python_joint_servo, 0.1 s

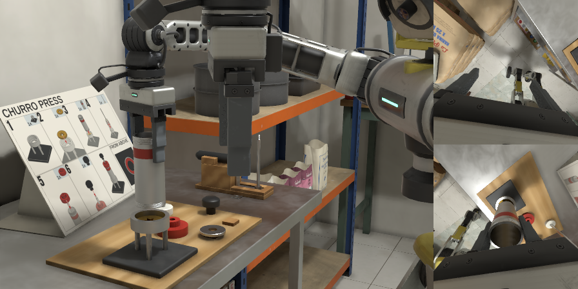R joints 108 28 -98 80 -74 93 -165, 503 -128 1015, -1 1 -100, 59 -81 -1, 54. L joints -18 129 34 97 128 -95 26, 390 333 1134, 0 0 -100, 0 -100 0, 110. Torso joints 371. Base. Camera 440 917 1275, -6 -97 -23, -100 6 0
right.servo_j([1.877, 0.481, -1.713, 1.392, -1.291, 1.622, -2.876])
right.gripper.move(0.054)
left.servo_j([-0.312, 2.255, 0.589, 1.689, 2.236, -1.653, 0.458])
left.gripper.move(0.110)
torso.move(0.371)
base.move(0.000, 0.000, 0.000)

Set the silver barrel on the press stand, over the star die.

right.servo_j([1.865, 0.484, -1.716, 1.401, -1.300, 1.609, -2.868])
right.gripper.move(0.044)
left.servo_j([-0.311, 2.255, 0.589, 1.690, 2.236, -1.653, 0.459])
